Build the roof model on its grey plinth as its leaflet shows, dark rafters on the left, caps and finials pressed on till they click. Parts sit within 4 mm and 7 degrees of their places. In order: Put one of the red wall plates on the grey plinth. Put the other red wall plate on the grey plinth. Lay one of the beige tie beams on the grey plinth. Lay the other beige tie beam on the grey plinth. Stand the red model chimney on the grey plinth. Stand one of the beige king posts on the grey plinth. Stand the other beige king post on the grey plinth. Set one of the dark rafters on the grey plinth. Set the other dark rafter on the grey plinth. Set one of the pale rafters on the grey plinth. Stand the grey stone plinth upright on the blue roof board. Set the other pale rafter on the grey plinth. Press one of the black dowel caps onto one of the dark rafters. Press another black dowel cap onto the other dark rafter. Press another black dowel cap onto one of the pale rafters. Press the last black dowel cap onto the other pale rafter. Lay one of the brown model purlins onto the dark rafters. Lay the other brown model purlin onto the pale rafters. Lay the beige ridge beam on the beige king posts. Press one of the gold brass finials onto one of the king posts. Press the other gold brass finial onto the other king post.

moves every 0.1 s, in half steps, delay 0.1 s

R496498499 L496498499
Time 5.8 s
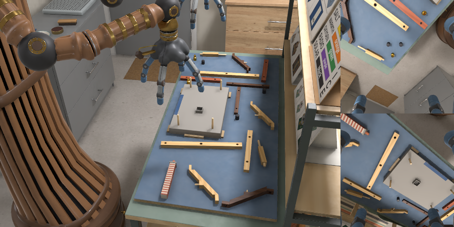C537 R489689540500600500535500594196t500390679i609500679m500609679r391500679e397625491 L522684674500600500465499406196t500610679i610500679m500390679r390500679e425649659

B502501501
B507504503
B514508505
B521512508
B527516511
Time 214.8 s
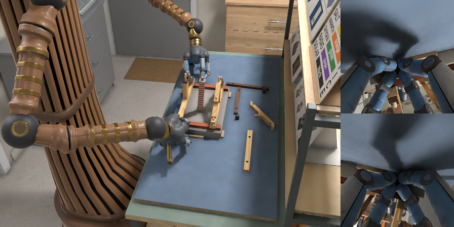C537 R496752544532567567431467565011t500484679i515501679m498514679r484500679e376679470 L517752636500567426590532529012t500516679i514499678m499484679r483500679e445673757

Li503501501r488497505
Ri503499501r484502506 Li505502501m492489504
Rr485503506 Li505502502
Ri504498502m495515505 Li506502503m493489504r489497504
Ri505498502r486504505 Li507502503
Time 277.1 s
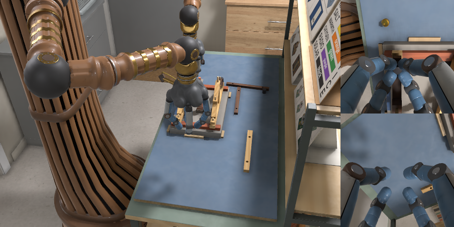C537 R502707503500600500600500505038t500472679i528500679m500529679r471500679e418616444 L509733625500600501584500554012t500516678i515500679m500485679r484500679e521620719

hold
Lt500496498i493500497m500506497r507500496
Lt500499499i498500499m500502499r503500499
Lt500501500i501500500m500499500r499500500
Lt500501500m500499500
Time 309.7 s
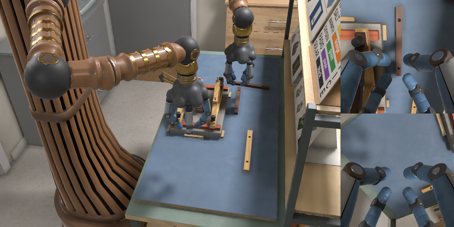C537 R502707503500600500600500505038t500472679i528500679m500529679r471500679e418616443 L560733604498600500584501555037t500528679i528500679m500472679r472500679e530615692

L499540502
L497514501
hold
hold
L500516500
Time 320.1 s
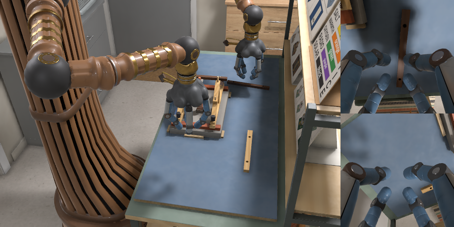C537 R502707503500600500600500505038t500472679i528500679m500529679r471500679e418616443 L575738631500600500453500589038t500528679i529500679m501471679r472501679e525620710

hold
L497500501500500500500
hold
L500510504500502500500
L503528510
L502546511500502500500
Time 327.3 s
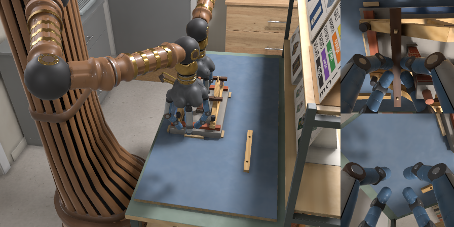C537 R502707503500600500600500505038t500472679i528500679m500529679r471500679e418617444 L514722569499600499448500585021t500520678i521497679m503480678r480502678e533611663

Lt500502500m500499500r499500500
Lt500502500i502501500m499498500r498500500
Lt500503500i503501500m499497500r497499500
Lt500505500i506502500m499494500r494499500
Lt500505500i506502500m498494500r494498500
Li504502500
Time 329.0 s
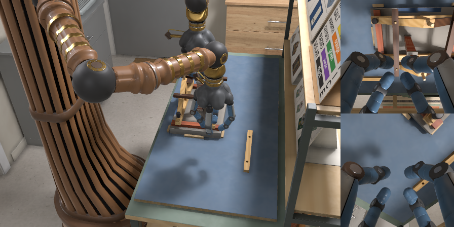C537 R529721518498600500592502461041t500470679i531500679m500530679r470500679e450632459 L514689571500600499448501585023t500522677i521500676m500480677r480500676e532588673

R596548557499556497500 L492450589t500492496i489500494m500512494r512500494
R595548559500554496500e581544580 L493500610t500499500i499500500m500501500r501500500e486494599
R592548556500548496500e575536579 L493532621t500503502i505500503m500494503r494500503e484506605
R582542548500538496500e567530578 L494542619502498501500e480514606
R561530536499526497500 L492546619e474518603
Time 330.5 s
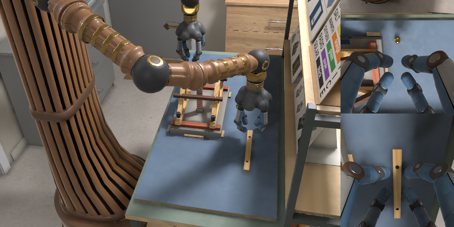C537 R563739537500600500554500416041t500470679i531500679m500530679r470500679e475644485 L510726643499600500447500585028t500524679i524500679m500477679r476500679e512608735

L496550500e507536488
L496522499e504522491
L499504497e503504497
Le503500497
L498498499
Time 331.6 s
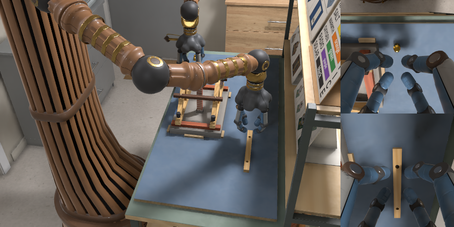C537 R563738537500600500554500416041t500470679i531500679m500530679r470500679e475644485 L510735643500600500447500585028t500524679i524500679m500477679r476500679e513613733

hold
R498518499
R498540499
R497556501
R498556499e504522523
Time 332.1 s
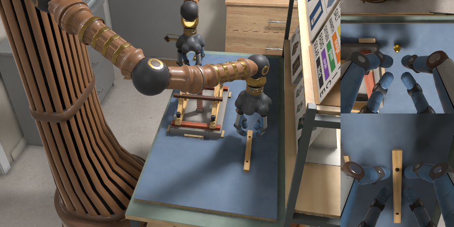C537 R563746537499600500554501416041t500470679i531500679m500530679r470500679e475649487 L510735643500600500447500585028t500524679i524500679m500477679r476500679e513613733

R496546499
R496532499
R497516501
R498502499
Rt500506500i495500500m500495500r506501500
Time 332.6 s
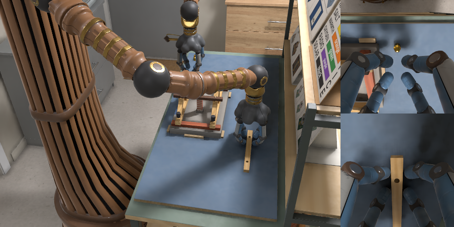C537 R563754537500600500554500416041t500470679i531500679m500530679r470499679e475651489 L510735643500600500447500585028t500524679i524500679m500477679r476500679e513613733

hold
Ri495500500m500494500
Rt500504499i495500499m500493499r506500499
Rt500501499i500500499m500496499r501500499
Rt500504498i495499497m500494497r506500497
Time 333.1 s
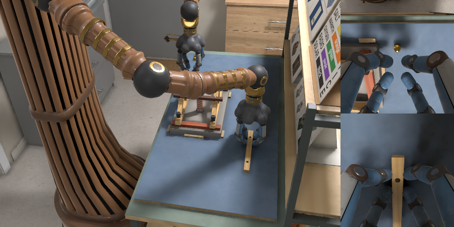C537 R563753536500600500553500415033t500475679i526501679m500527680r475500680e475651489 L510735643500600500447500585028t500524679i524500679m500477679r476500679e513613733

Rt500507497i491499496m500490495r509501496
Rt500507497i490499496m500489495r509501496
hold
Ri493496497m497493497r507502497
Rr507503497
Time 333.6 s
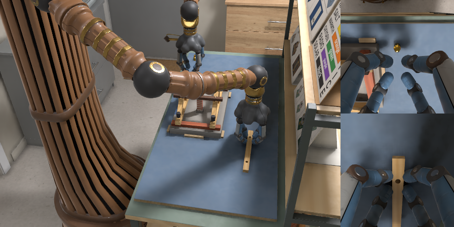C537 R563754537500600500554500416027t500477678i524503678m502523678r477498678e475651489 L510735643500600500447500585028t500524679i524500679m500477679r476500679e513613733

Ri494494497m495495497
hold
R497486501
R497462501
R495432502500494500500i494493497m494494497r507504496
R486404508500482500500e505452476
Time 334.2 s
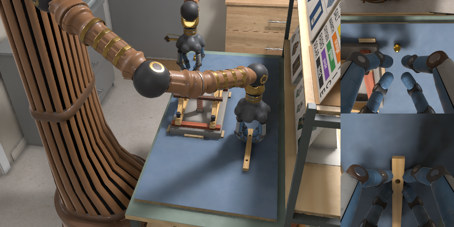C537 R563749537500600500554500416027t500477678i524503678m502523678r477499678e474649487 L510735643500600500447500585028t500524679i524500679m500477679r476500679e513613733

R478386513500470500500e505438470
R471382519500458500500e506436472
R464384527499450502500m493495498r508505497e503438475
R460384532499446502500e506438483
R449394539499442502500e504442484
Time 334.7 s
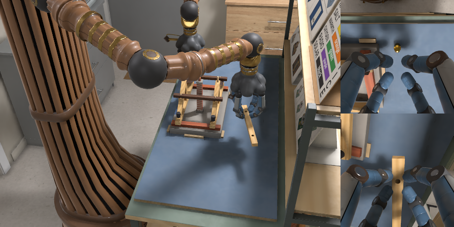C537 R556718542501600500580499440027t500477678i524502678m502524678r477499678e473631477 L510735643500600500447500585028t500524679i524500679m500477679r476500679e513613733

R434410550501438503500e504448489
R421432562500436504500
R409454571499436504500 L498498499
R403476577499436502500m494494497r508506495e509486505
R403490577501438503500e513490511
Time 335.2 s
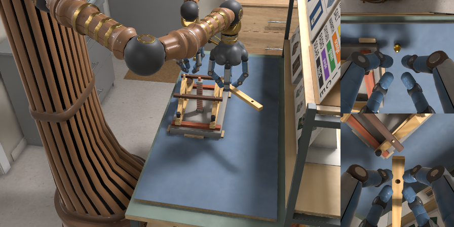C537 R536700558501600499600499495027t500477678i524502678m502524678r477499679e473622475 L510735643500600500447500585028t500524679i524500679m500477679r476500679e513613733

R400498578501440503500e515502516
R400502580501444503500e522504526
R403504577499450502500e529504532
R410508569499458502500e528508534
R428514554501470503500e521516529
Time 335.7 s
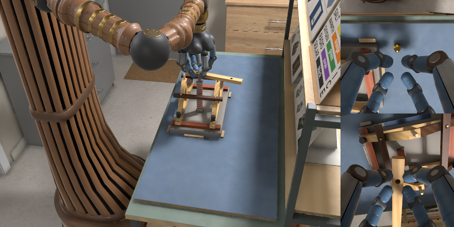C537 R510700579501600499589500545027t500477678i524502678m502524678r477499678e479622481 L510735643500600500447500585028t500524679i524500679m500477679r476500679e513613733

R456522533501482503500e513520522
R477522515501492503500e505514508
R490510503e500510504
Re498504499
Rt501506497r507506497
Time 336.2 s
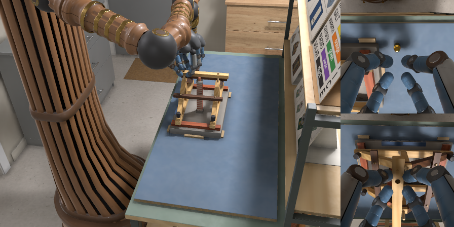C537 R502704585500600499583501555027t500477678i524502678m502524678r477499678e481624484 L510735643500600500447500585028t500524679i524500679m500477679r476500679e513613733

hold
R498502506
R500506517
R500508522
R500506522498498499500
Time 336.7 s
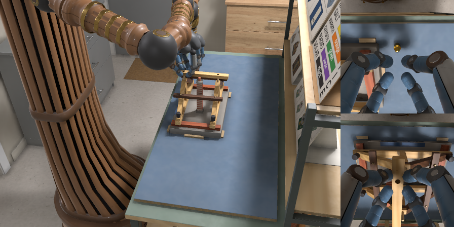C537 R502705588499600500583501555027t500477678i524503677m502524678r477499678e483626487 L510735643500600500447500585028t500524679i524500679m500477679r476500679e513613733

R499506515
R498506506501500498500
R496504499
R497504497
R497506497
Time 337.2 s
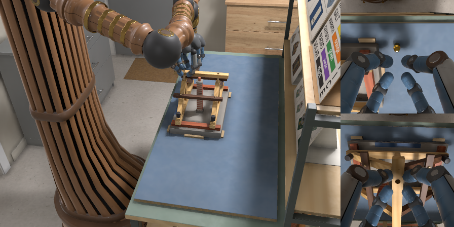C537 R502707590500600499583501556027t500477678i524503677m502524678r477499678e484627489 L510735643500600500447500585028t500524679i524500679m500477679r476500679e513613733

R498508499
R498506499
hold
hold
hold
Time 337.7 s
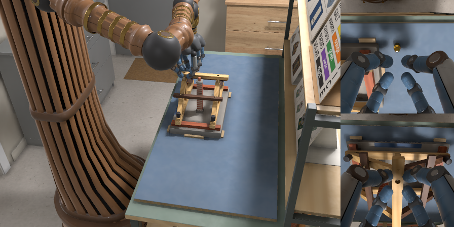C537 R502709590500600499583500556027t500477678i524503677m502524678r477499678e484628489 L510735643500600500447500585028t500524679i524500679m500477679r476500679e513613733

hold
R496514499
R496528499
R496522499
R499508497t501504498i495496498m496496498r506504497
R499502497t500501499i498498499m498498499r502501499
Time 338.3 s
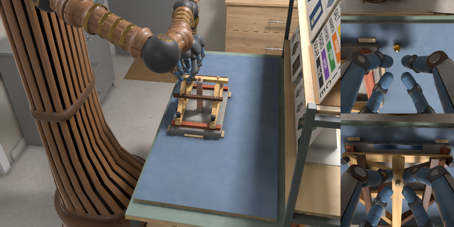C537 R502713590500600499583500556027t500477678i524503678m502524678r477499678e483630489 L510735643500600500447500585028t500524679i524500679m500477679r476500679e513613733

Rt500499500i501500500m500501500r499500500
Rt500499500m500501500r498500500
Rt500498500i502499500m499502500r498501500
Rt500497500i503499500m499503500r497501500
Rt500495500i505499500m499505500r495501500
hold
Rt500497500i502499500m499502500
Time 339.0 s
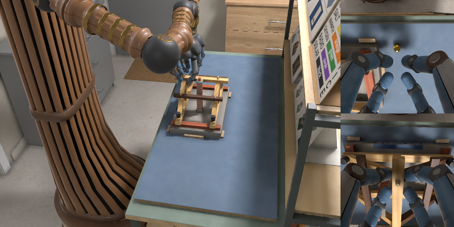C537 R502713590500600499583500556037t500472678i528503678m502528678r473499678e483631489 L510735643500600500447500585028t500524679i524500679m500477679r476500679e513613733

Ri501498501m499501501
Rr499501501
Ri501498501m499501501
Rt500499500
Rr499500500
hold
L496502499
L489518500
L480536503
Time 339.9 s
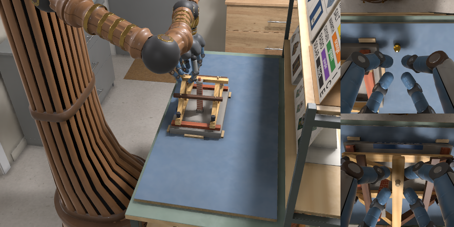C537 R502713590500600499583500556042t500469678i530500679m500530679r469500679e483631489 L510736643500600500447500585028t500524679i524500679m500477679r476500679e513615733

L480550503
L487556501
L492550499
L494534500
L496516499
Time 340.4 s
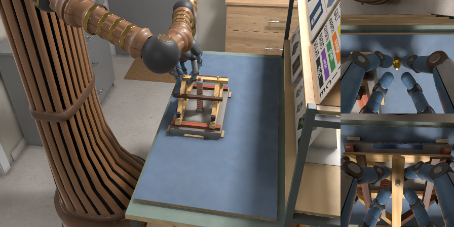C537 R502713590500600499583500556042t500469678i530500679m500530679r469500679e483631489 L506750644500600500447500585028t500524679i524500679m500477679r476500679e512626732

hold
hold
L498498499t500497500i498500500m500503500r503500500
Lt500495500i496500500m500505500r505500500
Lt500495500m500506500r505500500
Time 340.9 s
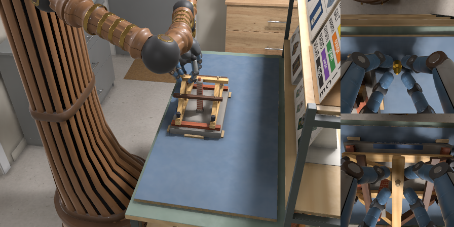C537 R502713590500600499583500556042t500469678i530500679m500530679r469500679e483631489 L506751644500600500447500585026t500523679i523500679m500478679r477500679e512626732

Lt500495500i495500500m500506500r505500500
Lt500495500i495500500m500506500r505500500
Lt500495500i495500500m500506500r506500500
Lt500495500i495500500m500506500r506500500
Lt500499500i495500500m500502499r506500500
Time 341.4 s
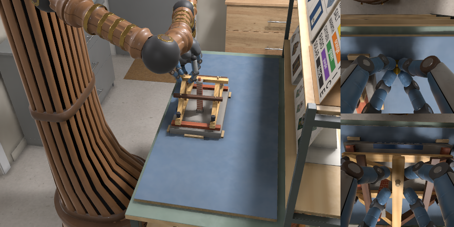C537 R502713590500600499583500556042t500469678i530500679m500530679r469500679e483631489 L506751644500600500447500585010t500515680i516500679m500485680r485500680e512626732

Lt500498499i499500499m500504498r502500499
Lt500495497i495500496m500508495r506500496
Lt500493496i492500495m500511494r508500494
Lm500510495
Lt500493496i491500495m500511494r509500495
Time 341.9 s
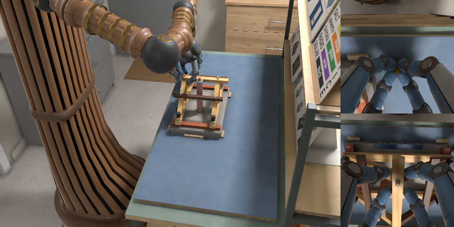C537 R502713590500600499583500556042t500469678i530500679m500530679r469500679e483631489 L506751644500600500447500585008t500514679i515500678m500487679r487500679e512626732

hold
hold
R496472499e504480500 L498472499e507476498
R496444492e504464491 L500444496e509456499
R498430459e481456461 L507416481e515440493
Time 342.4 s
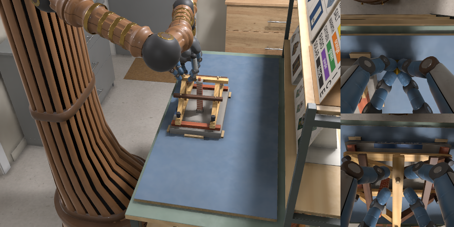C537 R503709590500600499583500556042t500469678i530500679m500530679r469500679e483629489 L506747644500600500447500585007t500514679i514500678m500487679r487500679e512624732

R498436420e453458431 L514400463e522436481
R495464387e427470411 L526398437e531440458
R496494368e408484404 L533408418e535450441
R497512364500502500500e398492408 L541420407e544464429
R497514366e396488418 L545430402e543470420
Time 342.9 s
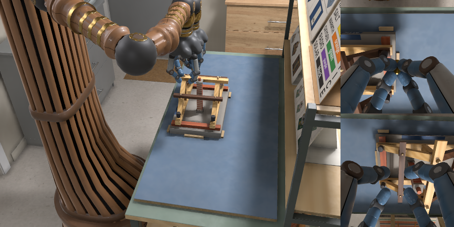C537 R502700560501600500583499555042t500469678i530500679m500530679r469500679e462619465 L514720627500600500447500585007t500514679i514500678m500487679r487500679e521607721

R496514368499502502500e396484429 L547438398e537474412
R496514368e395486437 L548442396e537482407
R496514368e397490449 L548444396e528484408
R497512371498502499500e403490457 L547446398e524488408
R498512375e414490468 L545452402e519492415
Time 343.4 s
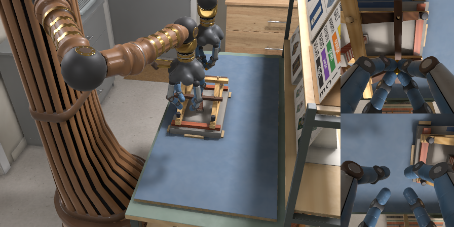C537 R502704524500600500584500554042t500469678i530500679m500530679r469500679e433616448 L528704598500600501447499585007t500514679i514500678m500487679r487500679e530601697

R498512386e426492476 L542460411e514494418
R497508416e450496485 L530480437
R499504446e471494491 L518498464
R498500478498502499500 L507504488
L502500501
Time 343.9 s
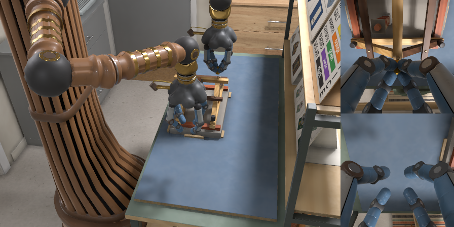C537 R502707503500600500584500554042t500469678i530500679m500530679r469500679e419614443 L535700582499600501447499585007t500514679i514500678m500487679r487500679e532600683

hold
hold
hold
hold
R499498502
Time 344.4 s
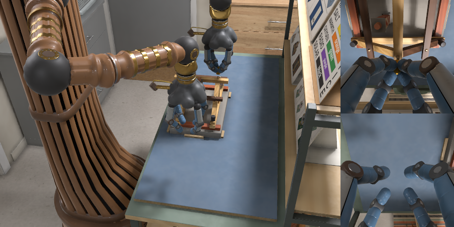C537 R502707503500600500585500553042t500469678i530500679m500530679r469500679e419614443 L535700582500600500447500585007t500514679i514500678m500487679r487500679e532600683

R500498504 L498500506
hold
hold
hold
hold
L497506503
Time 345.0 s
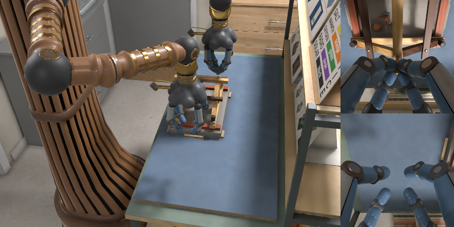C537 R502707503500600500585500553042t500469678i530500679m500530679r469500679e419614444 L535700583500600500447500585007t500514679i514500678m500487679r487500679e532600683

L499514504
L499512504
L499508504
L497506503
L497504503
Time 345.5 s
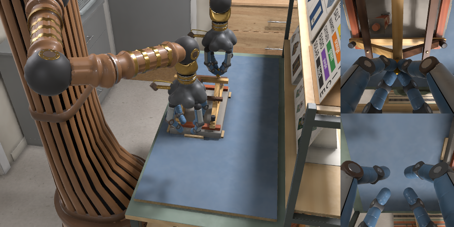C537 R502707503500600500585500553042t500469678i530500679m500530679r469500679e419614444 L535703583500600500447500585007t500514679i514500678m500487679r487500679e532603683

L499504504
L499504504
L499504504
L499504504
hold
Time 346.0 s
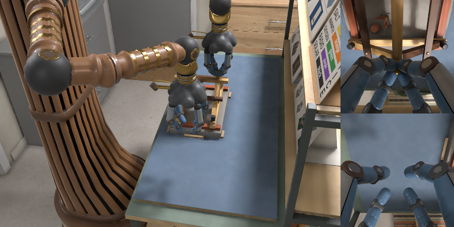C537 R502707503500600500585500553042t500469678i530500679m500530679r469500679e419614444 L535705583500600500447500585007t500514679i514500678m500487679r487500679e532604683

hold
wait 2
Li492500496m499510495r508501496
hold
hold
L497502503t500490494i487500493m500515492r513501493
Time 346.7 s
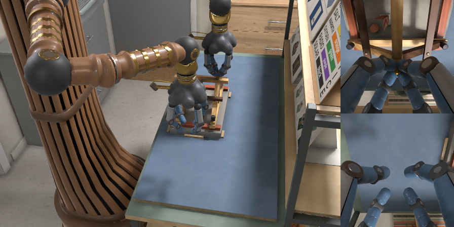C537 R502707503500600500585500553042t500469678i530500679m500530679r469500679e419614444 L535705583500600500447500585007t500514679i514500678m500487679r487500679e532604683

L497508503t500487492i483500490m500518489r517500490
L499512504
L499512504m500518489
L497514503
L499520504
